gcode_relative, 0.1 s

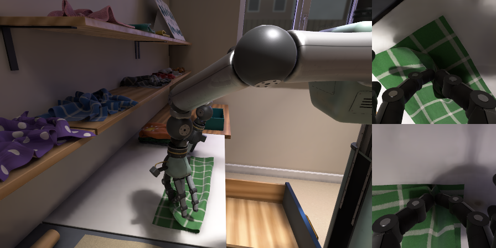R 611 -146 788, 35 1 -94, 1 -100 0, 0, tips 0 -9 145, 23 78 145, 0 8 147, -23 78 145. L 580 232 827, 6 7 -100, 80 -60 1, 0, tips 0 10 145, 23 -78 145, 0 -6 148, -23 -77 145. Base. Camera 445 797 1268, 16 -93 -32, -98 -18 2

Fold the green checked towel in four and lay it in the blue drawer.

T1 G91 G1 X0.0 Y-0.1 Z-0.8 A0.0 B0.0 C0.0 S0.5
T2 G91 G1 X2.2 Y1.4 Z0.0 A-0.3 B0.3 C0.6 S0.0
